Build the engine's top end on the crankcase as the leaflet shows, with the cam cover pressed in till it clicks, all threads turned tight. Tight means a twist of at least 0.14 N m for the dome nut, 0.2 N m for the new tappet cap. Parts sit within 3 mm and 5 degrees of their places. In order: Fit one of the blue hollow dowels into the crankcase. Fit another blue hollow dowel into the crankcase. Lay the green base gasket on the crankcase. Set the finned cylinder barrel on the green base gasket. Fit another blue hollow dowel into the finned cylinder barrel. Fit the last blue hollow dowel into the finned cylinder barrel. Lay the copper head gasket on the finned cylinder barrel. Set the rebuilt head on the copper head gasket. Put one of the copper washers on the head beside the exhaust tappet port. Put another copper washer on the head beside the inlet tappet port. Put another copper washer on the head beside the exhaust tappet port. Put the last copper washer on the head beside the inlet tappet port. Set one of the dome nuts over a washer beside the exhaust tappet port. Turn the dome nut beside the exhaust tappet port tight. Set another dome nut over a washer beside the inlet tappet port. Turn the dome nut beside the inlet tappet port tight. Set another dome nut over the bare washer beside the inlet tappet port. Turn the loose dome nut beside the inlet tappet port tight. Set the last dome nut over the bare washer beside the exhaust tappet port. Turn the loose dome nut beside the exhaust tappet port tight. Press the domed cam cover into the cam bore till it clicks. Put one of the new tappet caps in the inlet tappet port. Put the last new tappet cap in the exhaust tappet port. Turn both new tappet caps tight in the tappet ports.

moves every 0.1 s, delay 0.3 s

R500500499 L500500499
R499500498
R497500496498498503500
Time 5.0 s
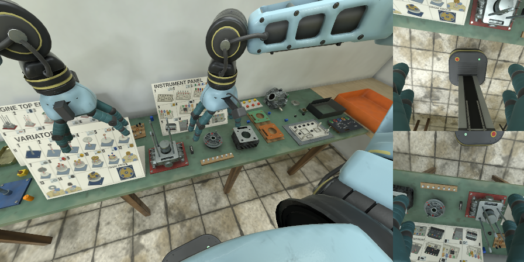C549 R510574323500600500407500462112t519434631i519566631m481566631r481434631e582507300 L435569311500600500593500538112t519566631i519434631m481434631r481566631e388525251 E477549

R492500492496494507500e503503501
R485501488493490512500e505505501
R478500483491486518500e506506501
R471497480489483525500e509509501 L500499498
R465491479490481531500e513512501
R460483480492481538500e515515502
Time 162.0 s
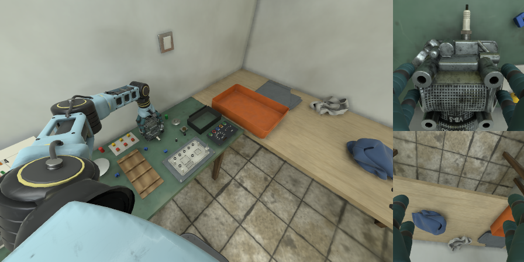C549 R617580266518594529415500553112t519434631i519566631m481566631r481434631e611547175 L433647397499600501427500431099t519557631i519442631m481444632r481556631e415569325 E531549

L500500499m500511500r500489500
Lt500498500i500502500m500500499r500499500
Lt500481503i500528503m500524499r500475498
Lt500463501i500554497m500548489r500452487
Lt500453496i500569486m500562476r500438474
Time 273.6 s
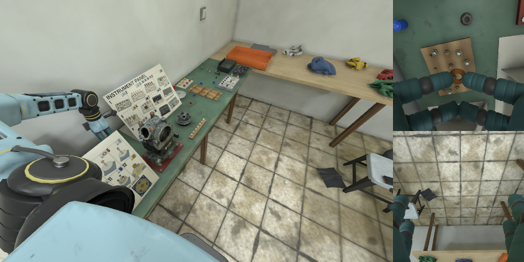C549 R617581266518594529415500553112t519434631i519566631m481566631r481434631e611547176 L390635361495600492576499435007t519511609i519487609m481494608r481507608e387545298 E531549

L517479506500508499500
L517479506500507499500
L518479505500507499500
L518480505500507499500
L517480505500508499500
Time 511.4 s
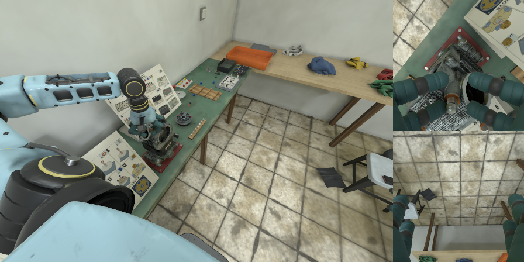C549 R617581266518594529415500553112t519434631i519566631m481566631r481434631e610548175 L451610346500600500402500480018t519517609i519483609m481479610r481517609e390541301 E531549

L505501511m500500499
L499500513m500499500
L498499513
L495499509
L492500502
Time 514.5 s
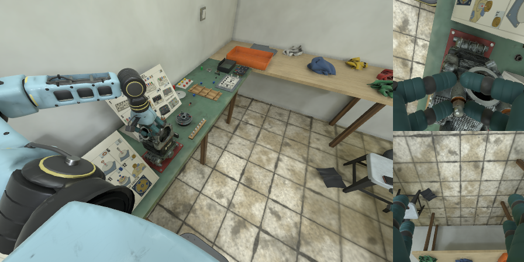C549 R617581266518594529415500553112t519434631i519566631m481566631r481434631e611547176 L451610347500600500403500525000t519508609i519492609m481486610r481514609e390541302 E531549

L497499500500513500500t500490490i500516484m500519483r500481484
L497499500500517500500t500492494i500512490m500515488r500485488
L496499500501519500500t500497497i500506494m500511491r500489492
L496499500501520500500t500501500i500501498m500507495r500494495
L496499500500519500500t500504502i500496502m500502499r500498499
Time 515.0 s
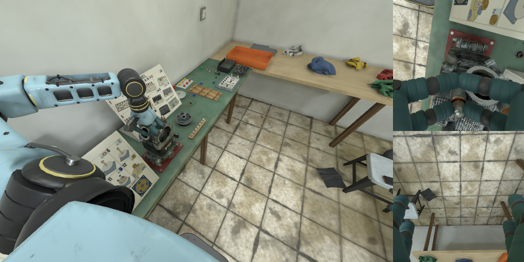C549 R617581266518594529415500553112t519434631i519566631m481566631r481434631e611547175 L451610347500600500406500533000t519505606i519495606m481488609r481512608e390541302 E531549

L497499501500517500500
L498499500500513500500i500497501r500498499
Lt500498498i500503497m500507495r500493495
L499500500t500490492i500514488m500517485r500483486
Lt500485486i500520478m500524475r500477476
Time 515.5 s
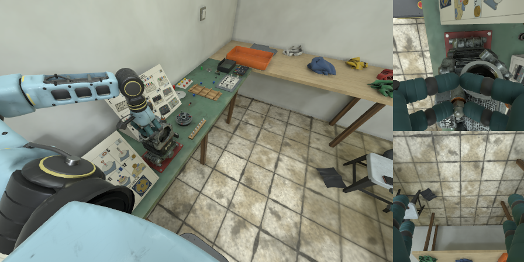C549 R617581266518594529415500553112t519434631i519566631m481566631r481434631e611547175 L449610347500600500419500558000t519509608i519493607m481487609r481513609e390540301 E531549

Lt500488489i500517482
Lt500492493i500512488m500521481r500480481
L499499500500502500500t500495496i500508493m500517485r500483486
L499499500500506500500t500498498i500504497m500514490r500487490
L498499501500509500500t500501501i500499500m500509494r500491494
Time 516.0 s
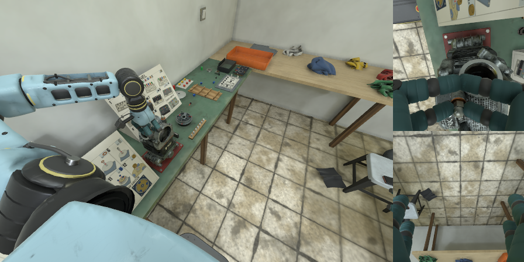C549 R617581266518594529415500553112t519434631i519566631m481566631r481434631e611547176 L449610347500600500423500563000t519505605i519496604m481488609r481512609e390540301 E531549

L498499501500511500500t500504502i500495502m500505497r500496497
L498500501500509500500t500505503i500493504m500502499r500498499
L499500501500506500500i500494503
Lt500496496i500506495m500513490r500488491
Lt500488489i500517483m500521480r500480481
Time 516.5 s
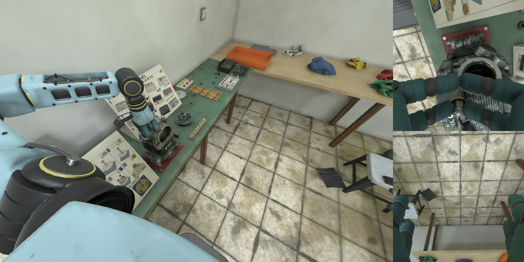C549 R617581266518594529415500553112t519434631i519566631m481566631r481434631e611547176 L449610348500600500430500571000t519508606i519493605m481487609r481513609e390540301 E531549

Lt500484485i500522477m500525473r500476474
Lt500490492i500515486m500523476r500478477
Lt500493495i500510492m500521481r500480482
Lt500497497i500506495m500518485r500484486
Lt500499498i500503497m500516487r500485488
Lt500506501i500495501m500509493r500492493
Lt500513504i500485505m500499498r500501499
Lt500515504i500482506m500496500r500505500
Lt500510503i500486505m500495500r500506500
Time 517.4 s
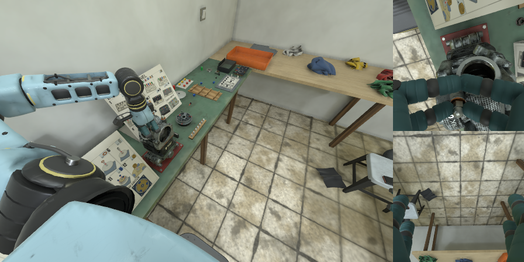C549 R617581266518594529415500553112t519434631i519566631m481566631r481434631e611547176 L449610348500600500432500574000t519507604i519496602m481487609r481512609e390540302 E531549

Lt500504502i500493503r500505501
L500499498500493500500t500500501i500499501r500502501
L502499496500481500500t500498501i500501501
L504499495500468500500t500498500m500501500
L506500495500458500500t500498500i500502500m500501500r500499500
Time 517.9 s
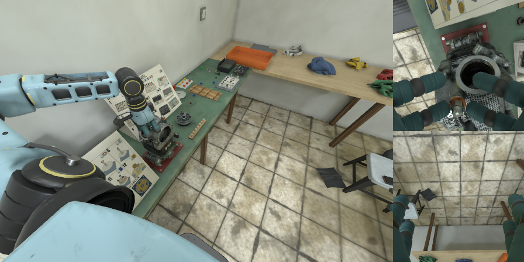C549 R617581266518594529415500553112t519434631i519566631m481566631r481434631e611547175 L449610348500600500432500573026t519521609i519479608m481483609r481518609e390540301 E531549

L507500496500453500500
L508500497500451499500t500499500
L508499499500450499500t500499500i500501500
L508499500500450499500
L507499500500452500500t500499500
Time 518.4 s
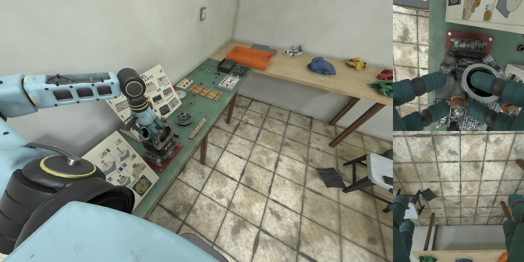C549 R617581266518594529415500553112t519434631i519566631m481566631r481434631e611547176 L451610347500600500406500534022t519519609i519481609m481483609r481517609e390541302 E531549

L506500501500457500500t500499500i500501500
L504500501500467500500
hold
L500500499500493500500
hold
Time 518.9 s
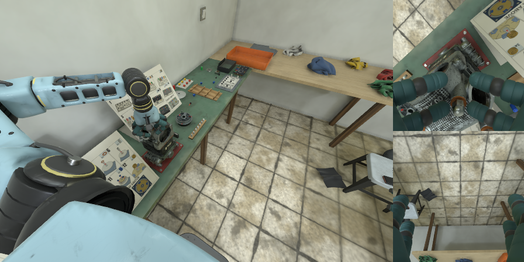C549 R617581266518594529415500553112t519434631i519566631m481566631r481434631e611547176 L454610347500600500410500456019t519518609i519482609m481483609r481517609e391544305 E531549

hold
hold
Lt500495500i500505500m500505500r500495500
hold
Lt500495500m500505500r500495500
Lt500495500i500505500m500505500r500495500
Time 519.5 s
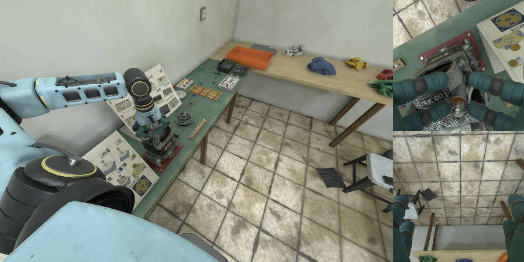C549 R617581266518594529415500553112t519434631i519566631m481566631r481434631e611547176 L455610347500600500415500447018t519517609i519483609m481483609r481517609e391545305 E531549

Lt500495500i500505501m500499500r500500499
Lt500495500m500499500
Lt500495500i500505500m500499499r500501499
Lt500496500i500505500
L499499499500503500500t500497497i500506495m500508495r500492495
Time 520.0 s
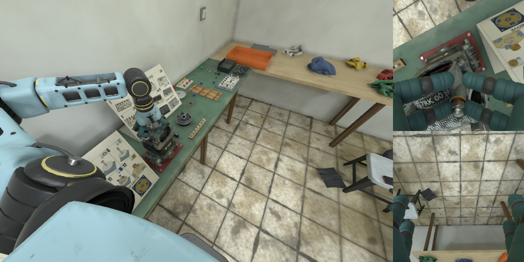C549 R617581266518594529415500553112t519434631i519566631m481566631r481434631e611547176 L455610347500600500415500447004t519510609i519489609m481487610r481513610e391545305 E531549

L499499498501507500500t500496495i500509492m500511493r500489493
L498499498501513500500t500499497i500503496m500506497r500494497
L497499498500517500500t500501500i500500499m500502499r500498499
L496499498500519500500i500499500
L496499498500520500500i500499500
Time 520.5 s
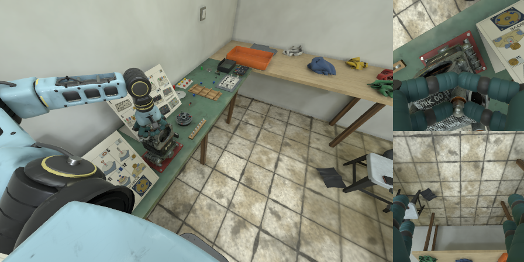C549 R617581266518594529415500553112t519434631i519566631m481566631r481434631e611547175 L455610347500600500414500450000t519506608i519494608m481488608r481512609e391544305 E531549

L497499498500520500500
L497499498500518500500t500497497i500505496m500507495r500493495
L497500498500513500500t500491492i500515487m500517486r500483486
Lt500486486i500521477m500523475r500476475
L499499499500503500500t500489490i500517483m500521480r500479480
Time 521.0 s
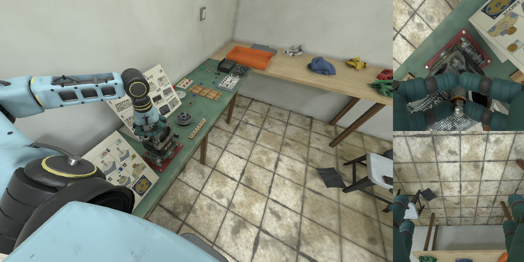C549 R617581266518594529415500553112t519434631i519566631m481566631r481434631e611547176 L453610347500600500402500479000t519507608i519492608m481487609r481513609e391542304 E531549

Lt500493493i500512488m500518484r500482484
Lt500496497i500507493m500515489r500486489
Lt500499499i500503497m500510493r500490493
Lt500501499i500501497m500509493r500491493
Lt500507501i500494500m500504497r500497497
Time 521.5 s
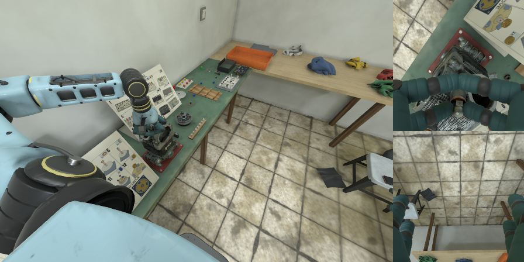C549 R617581266518594529415500553112t519434631i519566631m481566631r481434631e611547175 L453610346500600500401500488000t519505606i519495606m481488609r481512609e391542303 E531549

Lt500513502i500486502m500497499r500503499
Lt500514503i500484503m500495500r500506500
Li500488503m500494500
Lt500504501i500495502r500505501
L500498499t500500501m500498500r500502500
L500496499
L500489499t500498500i500501500r500499500
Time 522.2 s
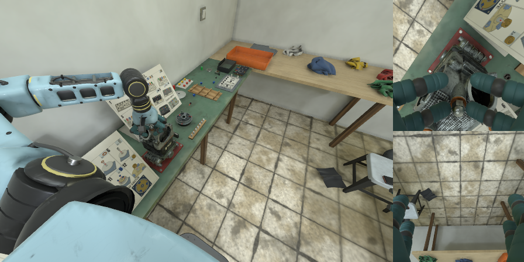C549 R617581266518594529415500553112t519434631i519566631m481566631r481434631e611547176 L453610346500600500401500488023t519520609i519481608m481483609r481517609e391542303 E531549

L499480498
L499476498i500501500
L499477499i500501500
L500484499i500501500
L500491499t500499500i500501500
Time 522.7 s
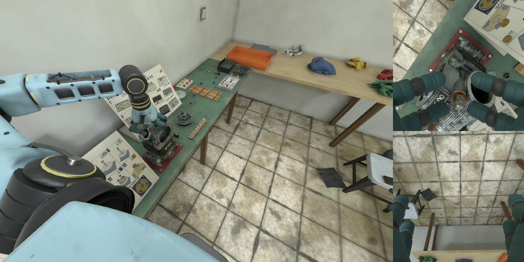C549 R617581266518594529415500553112t519434631i519566631m481566631r481434631e611547175 L453606346500600500401500488023t519519609i519480609m481481609r481518609e390541303 E531549

Li500501500
L499499499
hold
hold
Lt500502503i500499503m500499503r500502503
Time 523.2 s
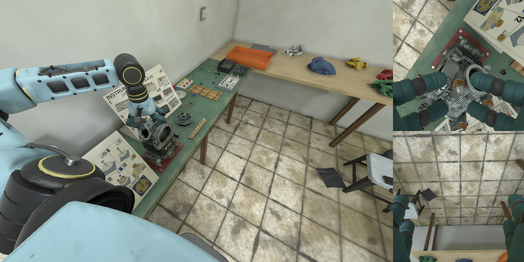C549 R617581266518594529415500553112t519434631i519566631m481566631r481434631e611547176 L453600346500600500401500488021t519518609i519481609m481481609r481518609e390541302 E531549

Lt500511513i500489513m500489513r500512513
Lt500527521i500471522m500471522r500529522
Lt500538520i500459520m500459520r500541520
Lt500537510i500463511m500463511r500537511
Li500474502m500475502r500526502
Lm500488499
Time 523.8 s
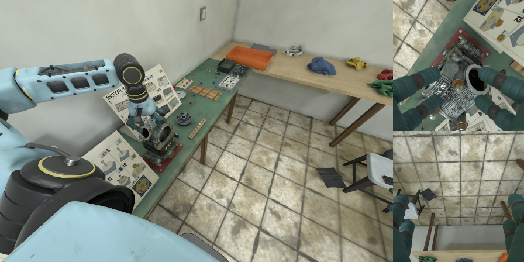C549 R617581266518594529415500553112t519434631i519566631m481566631r481434631e611547176 L453600346500600500401500488052t519535626i519467625m481466625r481534625e390540302 E531549

hold
hold
L496496500500498500500t500488500i500513500m500513500r500487500
L492491501500495500500i500513500m500513500r500487500
L485486501501490500500t500489499i500512500m500512500r500488500e496492489
L478482501501485501500t500497500i500507501m500507501r500493501
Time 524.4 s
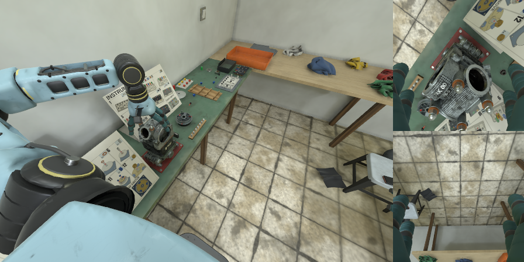C549 R617581266518594529415500553112t519434631i519566631m481566631r481434631e611547176 L453600346500600500401500488112t519566631i519434631m481434631r481566631e390540302 E531549

L467479502500479501500t500482500i500529500m500529500r500471500
L458478502500474500500t500493501i500510501m500510501r500490501
L448480502500469500500t500482500i500526499m500526499r500474499
L442483501500466500500t500509499i500487498m500486498r500513498
L438489501500464500500
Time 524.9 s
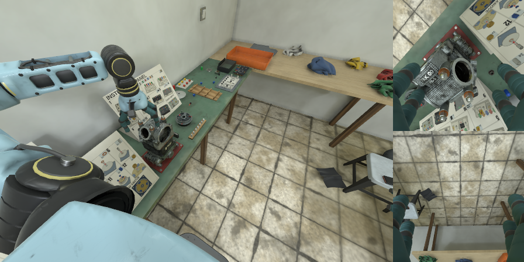C549 R617581266518594529415500553112t519434631i519566631m481566631r481434631e611547175 L445594347499600501404500471084t519551632i519451632m481451632r481549632e388536296 E531549

L437494501500464500500m500481499
L439499501500465500500i500490499r500510499
L442502501500467501500
L451503500500472501500
L460503500500477501500
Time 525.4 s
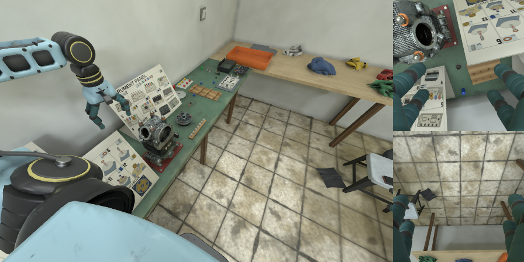C549 R617581266518594529415500553112t519434631i519566631m481566631r481434631e611547176 L418588349501600500435501424084t519551631i519451631m481450631r481549631e386525278 E531549

L471502500500483501500
L481502500500489501500
L490501500500494501500
hold
L499500499
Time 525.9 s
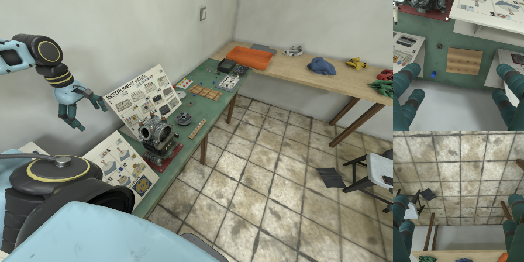C549 R617581266518594529415500553112t519434631i519566631m481566631r481434631e611547176 L400589349501600500467500406087t519552631i519448631m481448631r481552631e387523275 E531549

hold
hold
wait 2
B498500506
B494500516
B490501528
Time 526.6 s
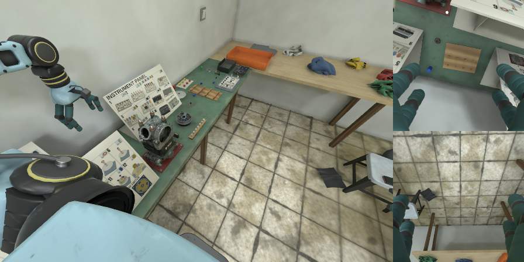C549 R617581266518594529415500553112t519434631i519566631m481566631r481434631e611547176 L397589350500600500472500404088t519552631i519448631m481448631r481552631e387523274 E531549

B486501538
B483500548
B479500557
B476500565
B474500571
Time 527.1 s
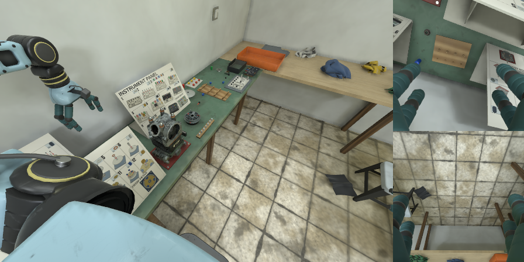C549 R617581266518594529415500553112t519434631i519566631m481566631r481434631e611548177 L397589349500600500472500404088t519552631i519448631m481448631r481552631e385523271 E531549

B473500575
B472500578
B472500579
B472500578
B473500576
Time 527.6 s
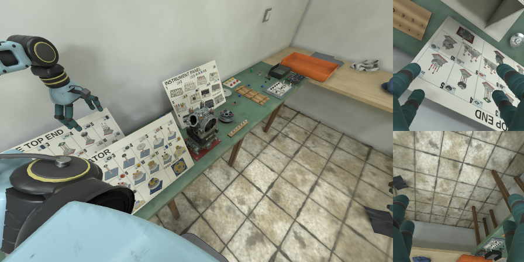C549 R617581266518594529415500553112t519434631i519566631m481566631r481434631e611547178 L397589349500600500472500404088t519552631i519448631m481448631r481552631e384523270 E531549

B474500572
B476500566
B479501558
B482501550
B486500540
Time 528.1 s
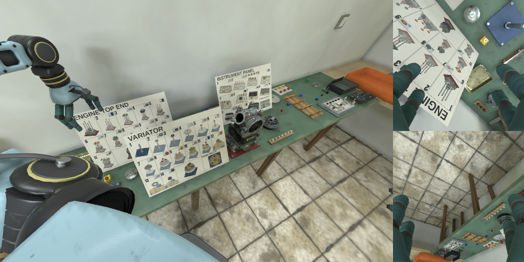C549 R617581266518594529415500553112t519434631i519566631m481566631r481434631e611547176 L397589350500600500472500404088t519552631i519448631m481448631r481552631e387523274 E531549

B490500529
B494500518
hold
hold
L500500500 B500500500
